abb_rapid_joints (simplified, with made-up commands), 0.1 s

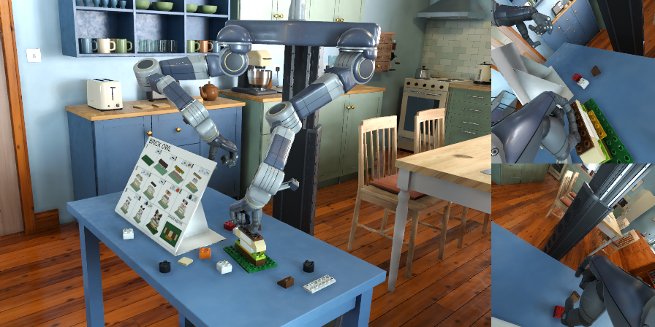R joints 65 77 -118 114 105 -73 -100, 234 -183 188, 0 0 -100, -81 59 0, 26, tips 16 19 107, 16 76 108, 6 44 74, -10 40 66, -21 39 60. L joints -40 58 86 41 -40 -97 -139, 455 -6 80, -1 -1 -100, 67 74 -1, 0, tips 19 -40 104, 21 -51 105, 7 -45 63, -10 -43 56, -22 -42 51. Torso joints 665. Base. Camera 1590 372 641, -91 -31 -28, -34 94 3
T_ROB_R: MoveAbsJ [64.6,77.4,-118.5,113.7,104.6,-72.8,-100.1], v10, fine, tool0;
T_ROB_R: g_MoveTo 26.1;
T_ROB_R: Set_thumb [16.2,18.6,106.8];
T_ROB_R: Set_index [16.4,75.7,107.6];
T_ROB_R: Set_middle [6.5,43.7,74.4];
T_ROB_R: Set_ring [-9.6,40.4,65.7];
T_ROB_R: Set_little [-21.0,38.8,59.7];
T_ROB_L: MoveAbsJ [-40.0,58.1,85.8,40.9,-39.8,-97.4,-139.5], v10, fine, tool0;
T_ROB_L: g_MoveTo 0.0;
T_ROB_L: Set_thumb [18.8,-40.3,103.6];
T_ROB_L: Set_index [20.9,-50.7,104.6];
T_ROB_L: Set_middle [6.8,-44.6,62.9];
T_ROB_L: Set_ring [-10.0,-42.8,55.8];
T_ROB_L: Set_little [-22.1,-41.7,50.8];
Set_torso [665.4];
Set_base [0.0,0.0,0.0];

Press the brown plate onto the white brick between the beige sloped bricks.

T_ROB_R: MoveAbsJ [64.7,77.4,-118.6,113.7,104.6,-72.7,-100.1], v10, fine, tool0;
T_ROB_R: g_MoveTo 26.3;
T_ROB_R: Set_thumb [16.2,17.7,106.7];
T_ROB_R: Set_index [15.8,76.1,107.8];
T_ROB_R: Set_middle [6.5,43.7,74.5];
T_ROB_R: Set_ring [-9.6,40.6,65.1];
T_ROB_R: Set_little [-20.8,38.7,59.8];
T_ROB_L: MoveAbsJ [-42.3,57.8,86.1,45.0,-39.4,-98.7,-140.1], v200, fine, tool0;
T_ROB_L: Set_thumb [18.8,-42.4,103.6];
T_ROB_L: Set_index [19.9,-50.7,105.6];
T_ROB_L: Set_middle [6.8,-45.6,61.9];
T_ROB_L: Set_ring [-10.8,-43.5,55.0];
T_ROB_L: Set_little [-21.5,-41.0,51.1];
Set_base [-0.1,0.0,0.0];
